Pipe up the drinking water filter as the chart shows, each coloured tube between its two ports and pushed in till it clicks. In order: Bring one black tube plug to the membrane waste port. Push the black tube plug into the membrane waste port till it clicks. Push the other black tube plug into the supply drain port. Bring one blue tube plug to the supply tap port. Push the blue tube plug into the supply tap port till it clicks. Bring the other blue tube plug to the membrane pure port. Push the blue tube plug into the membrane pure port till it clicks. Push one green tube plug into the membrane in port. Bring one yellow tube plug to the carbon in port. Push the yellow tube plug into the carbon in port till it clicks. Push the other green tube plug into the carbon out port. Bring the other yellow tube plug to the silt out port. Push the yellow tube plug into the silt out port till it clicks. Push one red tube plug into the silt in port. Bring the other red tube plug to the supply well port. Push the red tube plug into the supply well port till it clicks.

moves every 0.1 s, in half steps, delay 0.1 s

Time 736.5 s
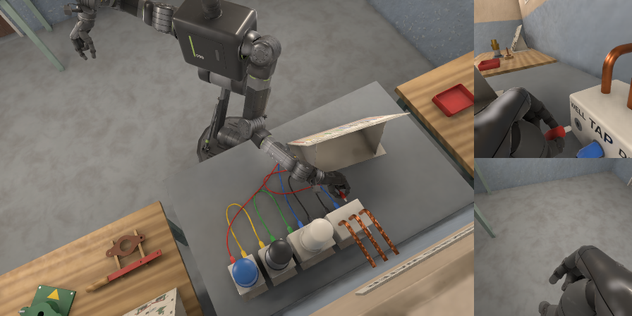C565 R343715474515582445405527515016t515525624i515569626m507544574r490540566l478539560e359717559 L597796343541579454410529469003t515465624i516439624m506455563r490457556l478459551e505776419

hold
hold
hold
hold
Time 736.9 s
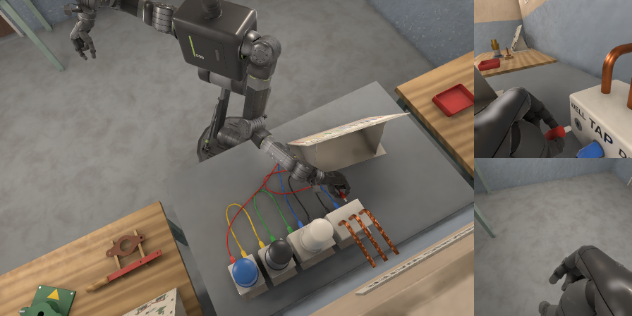C565 R343715474515582445405527515016t515525624i515569626m507544574r490540566l478539560e359717559 L597796343541579454410529469003t515465624i516439624m506455563r490457556l478459551e505776419

hold
hold
hold
hold
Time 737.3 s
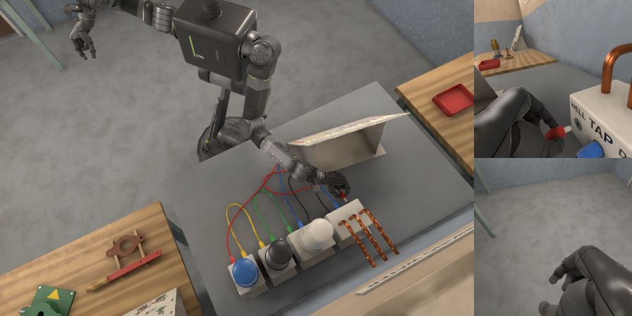C565 R343715474515582445405527515016t515525624i515569626m507544574r490540566l478539560e359717559 L597796343541579454410529469003t515465624i516439624m506455563r490457556l478459551e505776419

hold
hold
hold
hold
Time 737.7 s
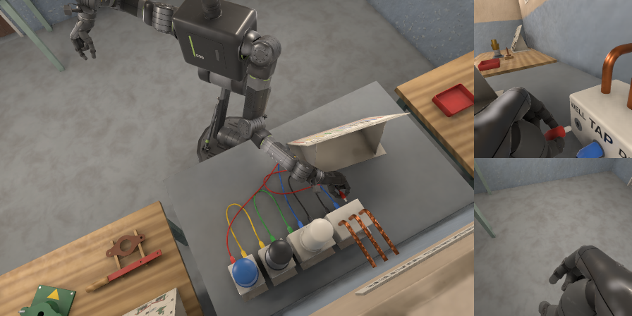C565 R343715474515582445405527515016t515525624i515569626m507544574r490540566l478539560e359717559 L597796343541579454410529469003t515465624i516439624m506455563r490457556l478459551e505776419

hold
hold
hold
hold
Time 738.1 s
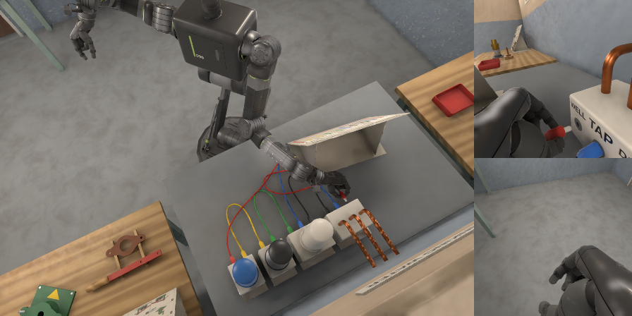C565 R343715474515582445405527515016t515525624i515569626m507544574r490540566l478539560e359717559 L597796343541579454410529469003t515465624i516439624m506455563r490457556l478459551e505776419

hold
hold
hold
hold
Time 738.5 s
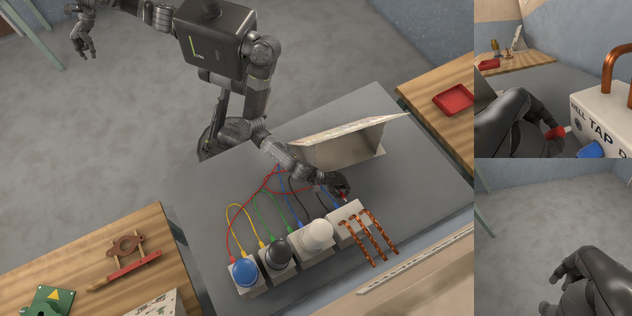C565 R343715474515582445405527515016t515525624i515569626m507544574r490540566l478539560e359717559 L597796343541579454410529469003t515465624i516439624m506455563r490457556l478459551e505776419

hold
hold
hold
hold
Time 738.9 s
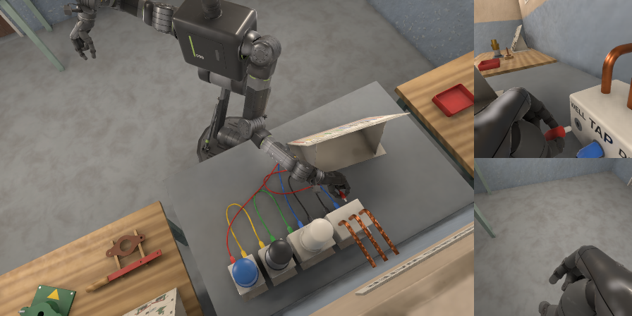C565 R343715474515582445405527515016t515525624i515569626m507544574r490540566l478539560e359717559 L597796343541579454410529469003t515465624i516439624m506455563r490457556l478459551e505776419

hold
hold
hold
hold
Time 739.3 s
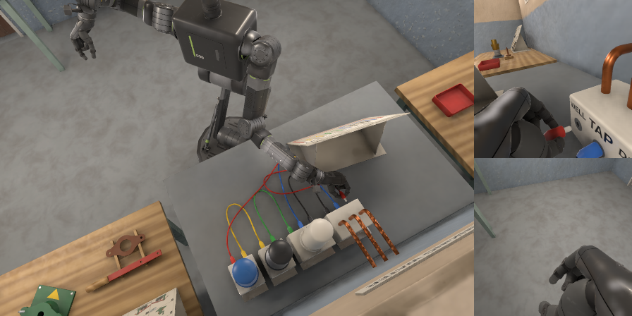C565 R343715474515582445405527515016t515525624i515569626m507544574r490540566l478539560e359717559 L597796343541579454410529469003t515465624i516439624m506455563r490457556l478459551e505776419

hold
hold
hold
hold
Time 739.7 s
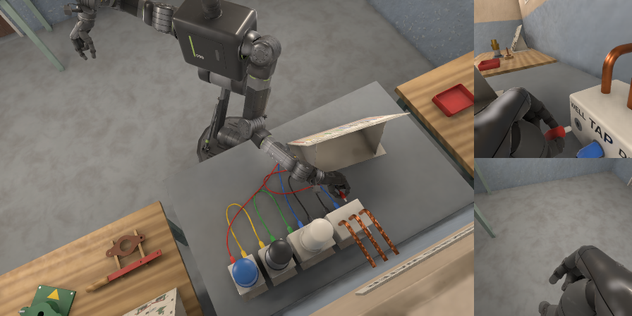C565 R343715474515582445405527515016t515525624i515569626m507544574r490540566l478539560e359717559 L597796343541579454410529469003t515465624i516439624m506455563r490457556l478459551e505776419

hold
hold
hold
hold
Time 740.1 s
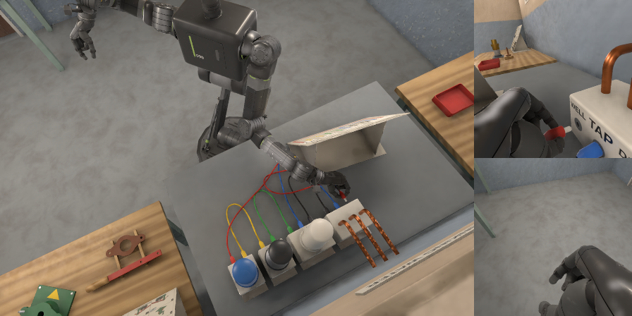C565 R343715474515582445405527515016t515525624i515569626m507544574r490540566l478539560e359717559 L597796343541579454410529469003t515465624i516439624m506455563r490457556l478459551e505776419

hold
hold
hold
hold
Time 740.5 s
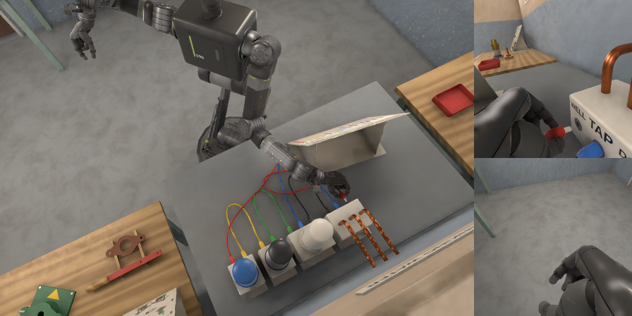C565 R343715474515582445405527515016t515525624i515569626m507544574r490540566l478539560e359717559 L597796343541579454410529469003t515465624i516439624m506455563r490457556l478459551e505776419

hold
hold
hold
hold
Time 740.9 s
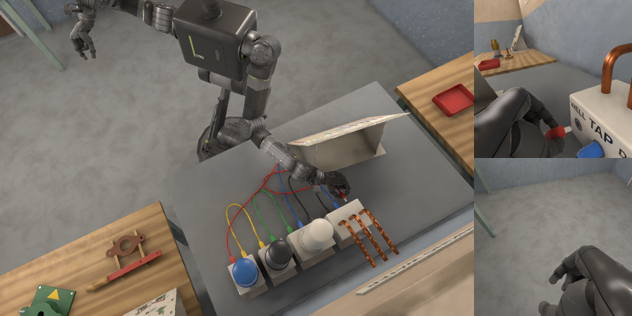C565 R343715474515582445405527515016t515525624i515569626m507544574r490540566l478539560e359717559 L597796343541579454410529469003t515465624i516439624m506455563r490457556l478459551e505776419

hold
hold
Lt500482493i503516494
hold
hold
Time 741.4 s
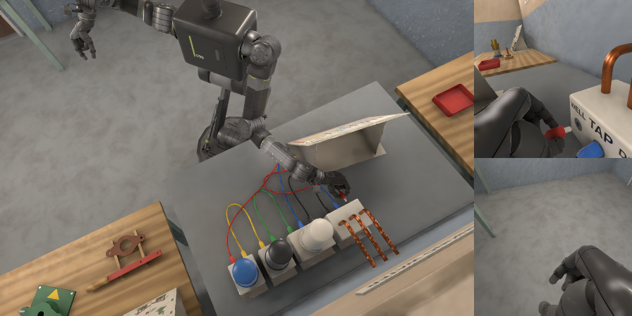C565 R343715474515582445405527515016t515525624i515569626m507544574r490540566l478539560e359717559 L597796343541579454410529469003t515465624i516439624m506455563r490457556l478459551e505776419

hold
hold
hold
hold
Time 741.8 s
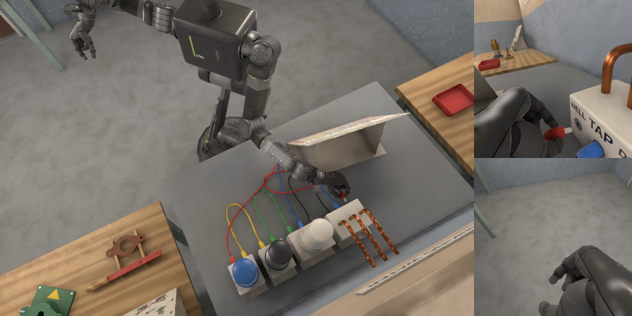C565 R343715474515582445405527515016t515525624i515569626m507544574r490540566l478539560e359717559 L597796343541579454410529469003t514465623i516439624m506455563r490457556l478459551e505776419

hold
Lt503482494
L501500497497500499500
L500500496490504496500
